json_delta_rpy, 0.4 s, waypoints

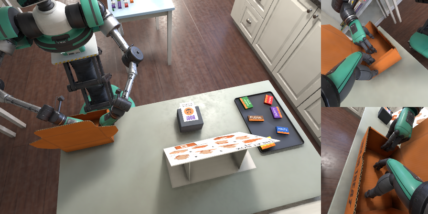R 512 -22 18, 0 -4 -100, 40 92 -4, 85, tips 15 -3 125, 24 97 126, 6 95 124, -10 40 66, -21 40 59. L 552 136 50, 6 1 -100, 9 100 1, 13, tips 15 -46 124, 22 -74 125, 6 -74 124, -10 -44 57, -22 -42 51. Base. Camera 1029 304 927, -50 11 -86, 28 96 -4

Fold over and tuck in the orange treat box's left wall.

{"right": {"position": {"x": -1.3, "y": -2.5, "z": -10.0}, "rotation": {"roll": -1.4, "pitch": 0.9, "yaw": -0.1}, "grip": 0.89, "thumb": {"thumb_x": 0.1, "thumb_y": 0.0, "thumb_z": 0.0}, "index": {"index_x": -0.2, "index_y": 1.1, "index_z": 0.2}, "middle": {"middle_x": 0.0, "middle_y": 4.6, "middle_z": 1.5}, "ring": {"ring_x": 0.4, "ring_y": 0.0, "ring_z": 0.2}, "little": {"little_x": -0.6, "little_y": 0.0, "little_z": -0.6}}, "left": {"position": {"x": 0.6, "y": 1.9, "z": 2.0}, "rotation": {"roll": -6.8, "pitch": 1.1, "yaw": 0.0}, "grip": 0.00, "thumb": {"thumb_x": 2.0, "thumb_y": -34.7, "thumb_z": -21.0}, "index": {"index_x": -0.8, "index_y": 15.0, "index_z": -3.2}, "middle": {"middle_x": -0.1, "middle_y": 13.7, "middle_z": -4.8}, "ring": {"ring_x": 0.1, "ring_y": 0.6, "ring_z": -0.6}, "little": {"little_x": 0.1, "little_y": -0.2, "little_z": 1.1}}, "base": {"forward": 0.2, "left": -0.1, "turn_left": 0.0}}
